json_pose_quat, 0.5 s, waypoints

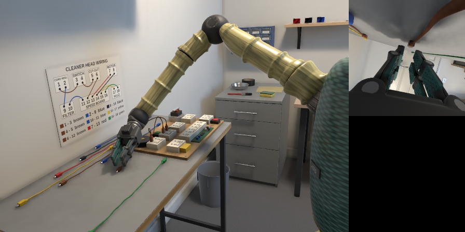R 794 -220 45, 17 92 -36, -98 18 0, 23. Camera 500 701 499, 9 -95 -31, -100 -7 -6
{"arm": {"position": [0.794, -0.220, 0.045], "rotation": [0.434, -0.527, 0.633, 0.364], "gripper": 0.023}}

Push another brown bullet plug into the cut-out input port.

{"arm": {"position": [0.792, -0.221, 0.027], "rotation": [0.432, -0.525, 0.640, 0.357]}}
